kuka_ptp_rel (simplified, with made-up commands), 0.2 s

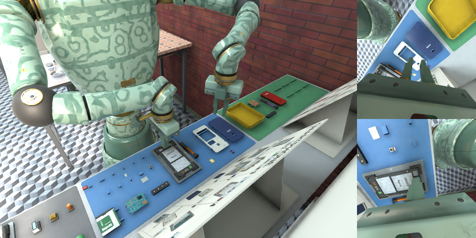R joints 64 12 -91 93 90 -102 24, 382 2 31, 1 0 -100, -100 0 -1, 0. L joints 81 46 -94 108 103 -94 33, 434 204 113, 1 0 -100, 87 50 1, 20. Torso joints 369. Base. Camera 793 -236 542, -62 45 -64, 59 80 -1

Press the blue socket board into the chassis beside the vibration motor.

R: PTP_REL {A1 -0.22, A2 -0.35, A3 0.05, A4 -0.82, A5 -0.34, A6 0.35, A7 -0.56}
L: PTP_REL {A1 0.03, A2 -0.03, A3 -0.02, A4 0.05, A5 0.00, A6 -0.04, A7 0.11}
